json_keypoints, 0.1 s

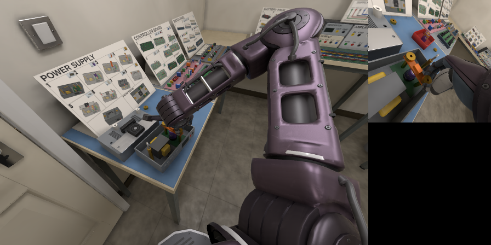R 429 -207 83, 0 2 -100, 71 -70 -2, 16, tips 12 25 104, 21 53 105, 5 55 105, -9 35 47, -18 35 43. Base. Head -31 46. Camera 120 -45 482, 60 -36 -72, -51 -86 0
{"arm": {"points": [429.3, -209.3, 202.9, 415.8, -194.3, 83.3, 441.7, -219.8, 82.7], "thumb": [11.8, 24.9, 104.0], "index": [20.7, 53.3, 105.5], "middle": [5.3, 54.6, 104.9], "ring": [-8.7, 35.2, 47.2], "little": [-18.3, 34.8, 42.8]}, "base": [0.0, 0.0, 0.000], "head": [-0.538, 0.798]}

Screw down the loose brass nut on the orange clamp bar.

{"arm": {"points": [429.0, -207.5, 203.5, 425.2, -197.0, 83.5, 432.3, -217.6, 83.5], "thumb": [14.9, 38.1, 100.2], "index": [18.7, 46.0, 102.9], "middle": [5.2, 47.2, 102.1], "ring": [-8.9, 35.3, 47.1], "little": [-17.9, 34.8, 42.6]}, "base": [0.0, 0.1, 0.000]}
